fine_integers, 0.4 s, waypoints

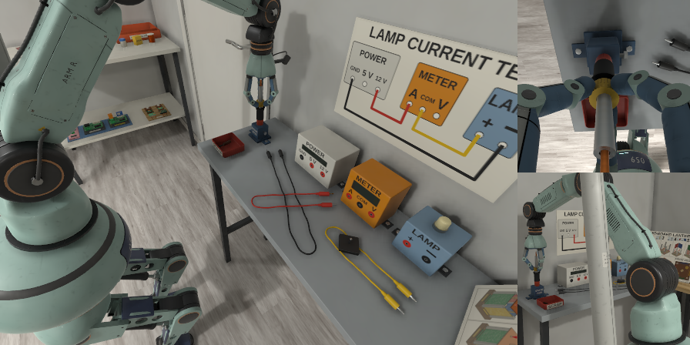R 524 158 937, 0 0 -100, -43 -90 0, 19, tips 0 -17 145, 16 6 145, -13 13 145. Base. Camera 189 -511 1317, 33 66 -68, 90 -44 1
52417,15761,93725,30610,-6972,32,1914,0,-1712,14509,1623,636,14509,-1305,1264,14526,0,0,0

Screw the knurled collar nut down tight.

52389,15709,93826,30581,-7091,32,3397,0,-3020,14554,2705,1345,14565,-2534,1800,14581,-31,32,0
